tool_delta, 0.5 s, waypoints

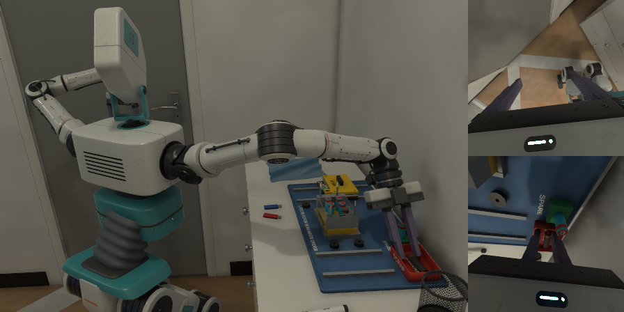R 396 579 764, 15 86 -49, 99 -12 9, 28. L -487 453 1522, 0 100 0, 86 0 -52, 128. Base. Camera 610, -2 37 93, 100 6 0

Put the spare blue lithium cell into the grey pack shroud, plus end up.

R488503479501500501500 L499499500 B500500500
